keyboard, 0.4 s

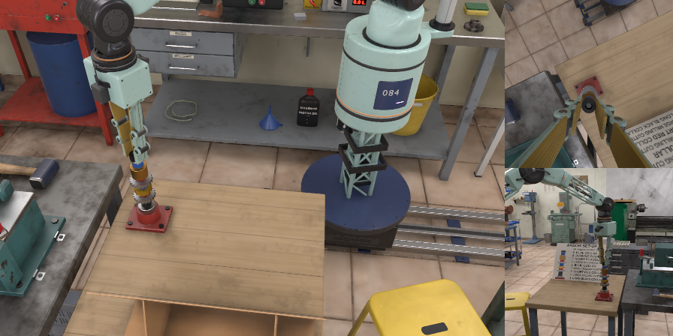R -283 740 870, 0 100 0, 76 0 -64, 31. Base. Camera 994, 0 68 74, 100 0 0

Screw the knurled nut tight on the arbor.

> e36 x31
